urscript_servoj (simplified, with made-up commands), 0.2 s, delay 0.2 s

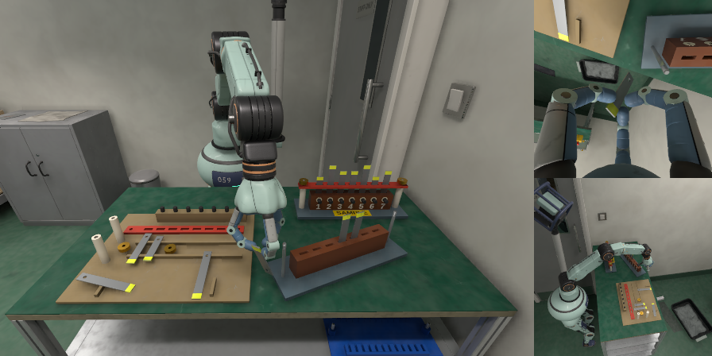R joints -13 47 59 -3 56 -66, 683 152 144, 22 3 -98, 17 98 7, 17, tips 0 -19 133, 10 6 129, -16 10 133. Torso joints 313. Base. Camera 1040 156 493, -88 1 -47, 1 100 0
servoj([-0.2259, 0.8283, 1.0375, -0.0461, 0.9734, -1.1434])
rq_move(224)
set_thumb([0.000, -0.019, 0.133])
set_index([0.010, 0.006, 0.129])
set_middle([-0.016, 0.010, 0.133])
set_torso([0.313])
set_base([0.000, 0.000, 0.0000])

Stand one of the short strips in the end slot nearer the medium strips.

servoj([-0.3711, 0.7585, 1.1308, -0.1270, 0.8554, -1.2226])
rq_move(251)
set_thumb([0.000, -0.015, 0.131])
set_index([0.010, 0.006, 0.130])
set_middle([-0.012, 0.004, 0.129])
